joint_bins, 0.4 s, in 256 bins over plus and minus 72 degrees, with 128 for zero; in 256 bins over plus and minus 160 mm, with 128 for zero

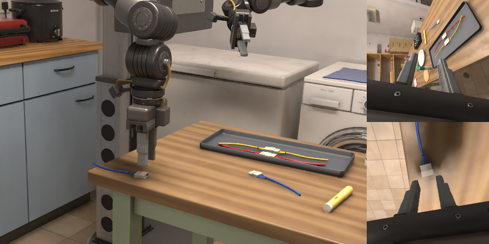R joints 100 72 -126 72 -66 11 -99, 428 -667 48, 0 0 -100, -19 98 0, 30. L joints 86 5 -101 129 -27 -66 27, 410 -154 232, 53 -76 -37, -22 30 -93, 36. Torso joints 778. Camera 1032 -1566 442, -48 83 -28, 86 51 4

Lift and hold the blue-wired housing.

119 126 128 126 136 129 129 69 128 128 128 128 128 128 128 84 128
